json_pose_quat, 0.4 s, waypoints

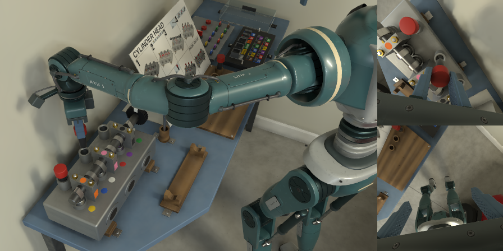R 342 -85 416, 0 0 -100, 0 -100 0, 110. L 287 708 217, 0 0 -100, 98 -18 0, 30. Base. Camera -415 815 942, 59 -37 -72, -47 -88 7
{"right": {"position": [0.342, -0.085, 0.416], "rotation": [0.002, -1.000, 0.000, 0.000], "gripper": 0.110}, "left": {"position": [0.287, 0.708, 0.217], "rotation": [0.002, 0.769, 0.639, 0.000], "gripper": 0.030}, "base": [0.000, 0.000, 0.000]}

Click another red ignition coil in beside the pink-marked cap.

{"right": {"position": [0.342, -0.086, 0.416]}, "left": {"position": [0.287, 0.708, 0.208], "rotation": [0.001, 0.769, 0.639, 0.001], "gripper": 0.001}}
